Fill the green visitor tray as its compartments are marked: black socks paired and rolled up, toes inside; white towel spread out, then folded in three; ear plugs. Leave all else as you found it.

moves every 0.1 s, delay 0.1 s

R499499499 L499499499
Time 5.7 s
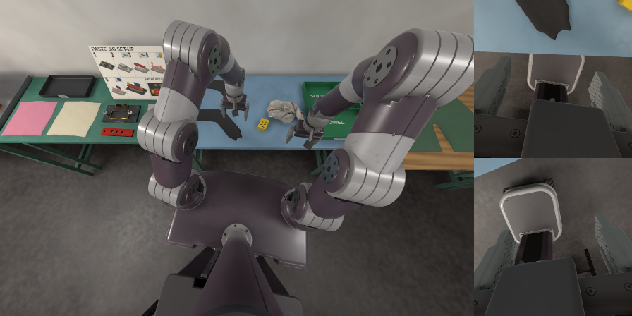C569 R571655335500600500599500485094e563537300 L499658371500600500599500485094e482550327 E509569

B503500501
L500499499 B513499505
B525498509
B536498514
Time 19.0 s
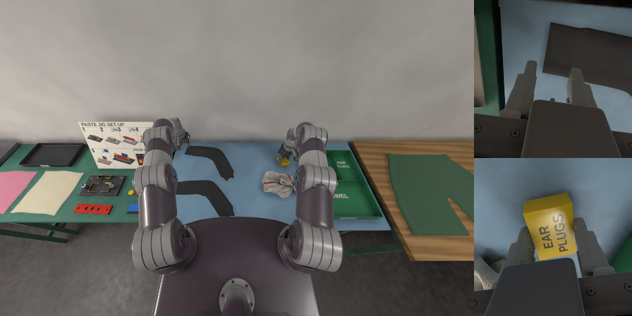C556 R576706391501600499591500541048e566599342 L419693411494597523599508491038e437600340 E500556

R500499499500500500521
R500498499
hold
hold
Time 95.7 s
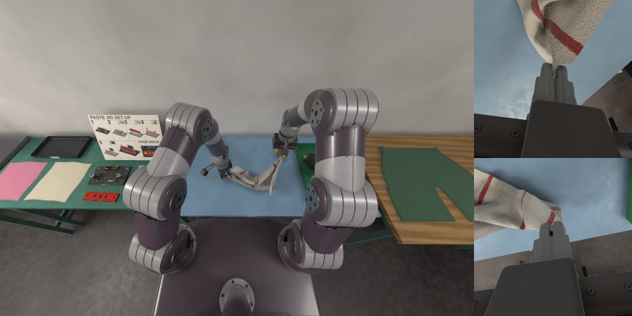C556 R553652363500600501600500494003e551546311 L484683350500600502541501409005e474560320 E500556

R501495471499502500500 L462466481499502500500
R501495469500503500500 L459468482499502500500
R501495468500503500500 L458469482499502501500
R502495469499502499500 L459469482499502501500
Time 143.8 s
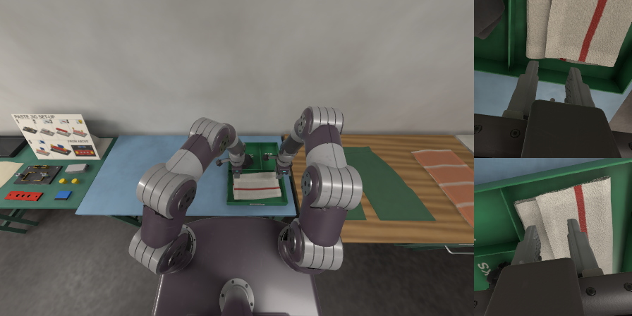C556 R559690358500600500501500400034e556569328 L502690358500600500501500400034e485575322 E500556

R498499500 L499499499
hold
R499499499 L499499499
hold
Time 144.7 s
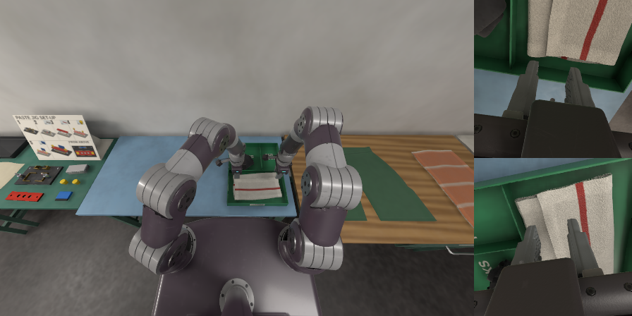C555 R558690359500600501501501400034e554569331 L501689358500600500501500400034e483575325 E500556

L497501504499500499500 B534520502
B526515501
B511507500
L503496493
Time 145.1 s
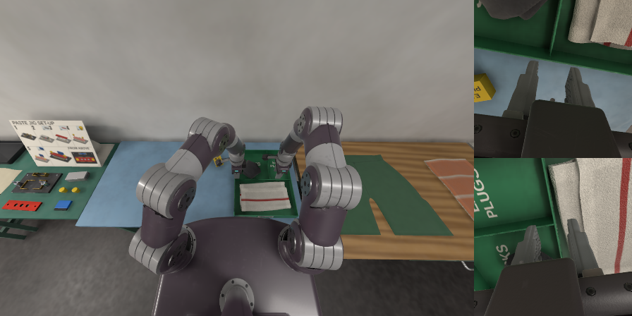C556 R559691357500600500501500400034e557569325 L503690357501600499501499400034e486574319 E500556

hold
hold
hold
hold
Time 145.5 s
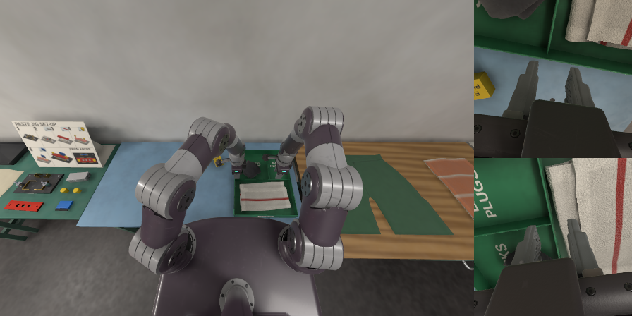C555 R558689359500600501501501400034e555569330 L501689359500600500501500400034e484574324 E500556

hold
hold
hold
hold
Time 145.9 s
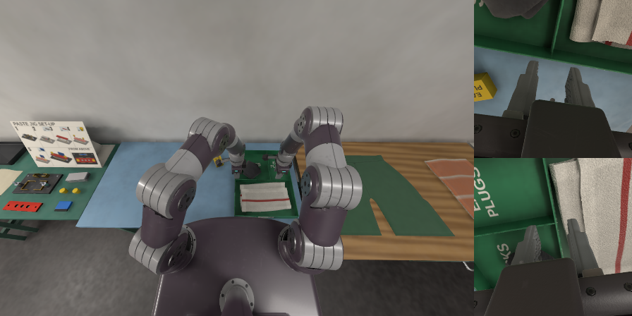C556 R558690358500600500501500400034e556569327 L502690358500600500501500400034e485574321 E500556

R493495506501492500500 L478496496500495500500
R487490512502484499500 L457491493500489500500
R485488513503482499500 L449489490500487500500
R485488512503482499500 L448490489500487500503
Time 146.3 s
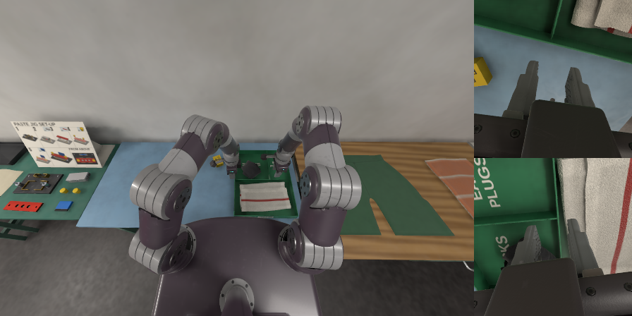C556 R555688361500600502513502401034e553568328 L493688356500600500509500400034e478571321 E500556

R485489512503482499500 L449490490500487500500
R485491512503482499500 L450490490500487501500
R483493511502482500500 L450490490499487501500
R480494511502482500504 L450490490499488501500
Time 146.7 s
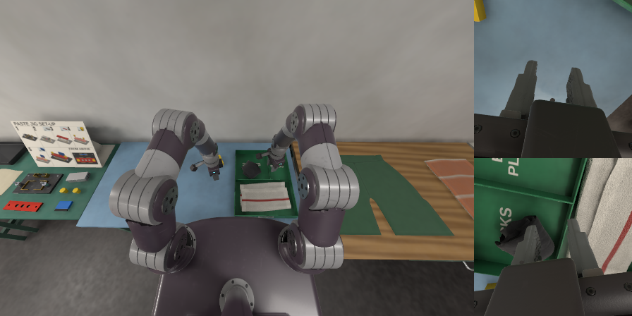C556 R549684367501600506540505408034e549566327 L471683352501600501529500404037e465564320 E500556

R478496510503481499500 L449490490500488501500
R477498509504482498504 L449490490500487501500
R475499508504482498500 L450490489500487501500
R474501507504482498505 L450490490499487501503
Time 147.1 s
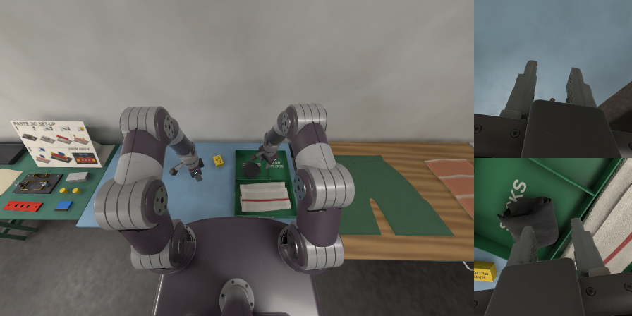C556 R540682371501599510564508423042e543566327 L449679348501600500546500411037e451560316 E500556

R472503507504483499500 L450490490499487501500
R470503508504482499505 L453490491500488501500
R469504507504482498500 L471493493500493501500
R469505506504483498504 L491497497
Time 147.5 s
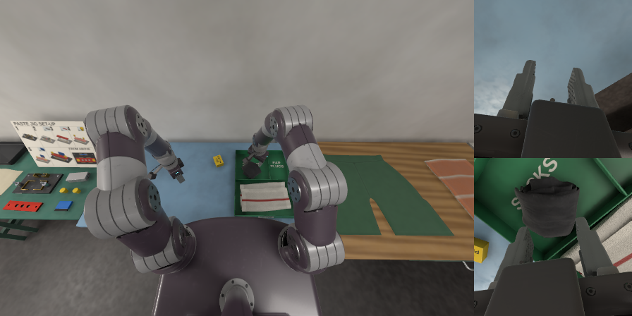C556 R527683375500599516583509445052e536568328 L428675344501600500562500422040e439557312 E500556

R470505506504482499500
R470505506504482499505
R469504506505482498500
R469504506504482498505 L500499499
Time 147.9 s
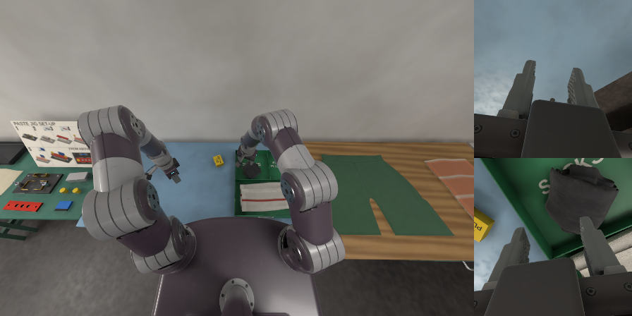C556 R513686378498598521595509470061e528572328 L425675344500600500564500423040e438557311 E500556

R469504506504482499500
R470505505504483499504 L500499499500499500500
R470505505504483499500 L501499499
R469505506504482498505
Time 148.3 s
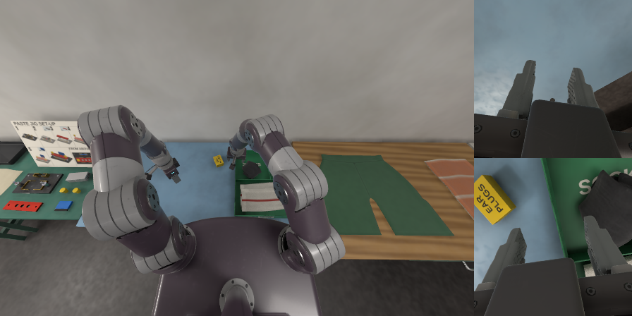C556 R499689381494596526600506498070e520577328 L425675344500600500564500423040e438557311 E500556

R469505506504482498500
R470504506504482499505
R469504506504482499500
R471504505504484499500
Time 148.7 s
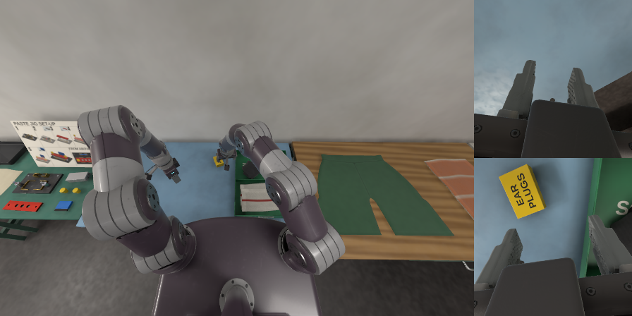C556 R485691384490595530597502526080e514583328 L425675344500600500564500423040e438557311 E500556

R483502502503490500500
R495500500
hold
hold
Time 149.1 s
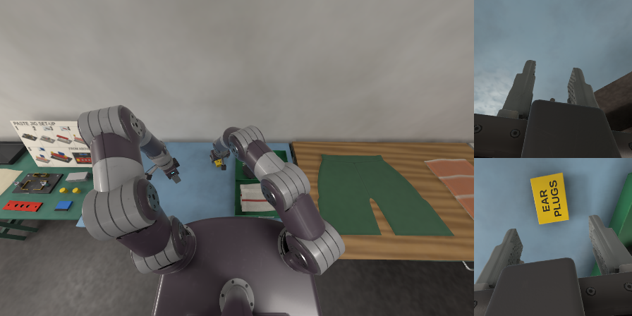C556 R476693386486594531591500541080e510587327 L425675344500600500564500423040e438557311 E500556

hold
hold
R502499500 L501499500
R503499500 L502500500
hold
